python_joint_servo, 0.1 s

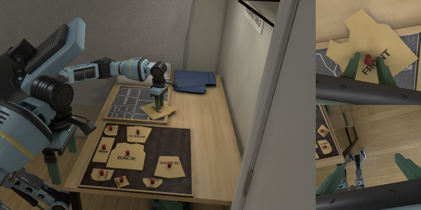R joints 157 62 -83 116 -56 115 -117, 372 -304 296, 0 0 -100, 0 -100 0, 110. L joints 107 58 -66 77 79 -95 -8, 584 464 38, 5 0 -100, -41 -91 -2, 36. Torso joints 320. Base. Camera 635 -852 809, -4 86 -50, 100 6 3
right.servo_j([2.747, 1.088, -1.442, 2.028, -0.981, 2.010, -2.046])
right.gripper.move(0.110)
left.servo_j([1.867, 1.020, -1.159, 1.347, 1.375, -1.656, -0.137])
left.gripper.move(0.036)
torso.move(0.320)
base.move(0.000, 0.000, 0.000)

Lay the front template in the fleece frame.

left.servo_j([1.861, 1.019, -1.159, 1.345, 1.373, -1.651, -0.129])
left.gripper.move(0.000)
